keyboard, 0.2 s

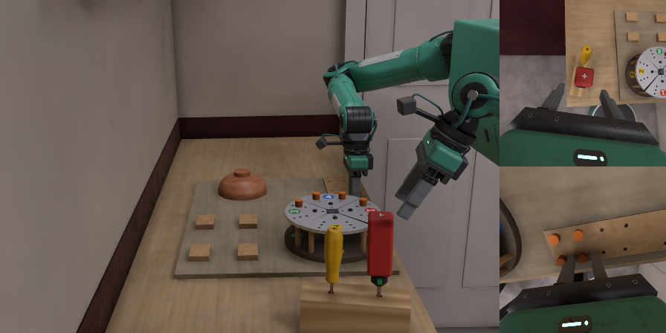R 266 597 1495, -1 100 -1, 0 1 100, 31. L 250 383 925, -48 87 9, 19 0 98, 70. Base. Camera 635, -1 32 95, 100 2 0

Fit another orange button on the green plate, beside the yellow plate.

R> r1
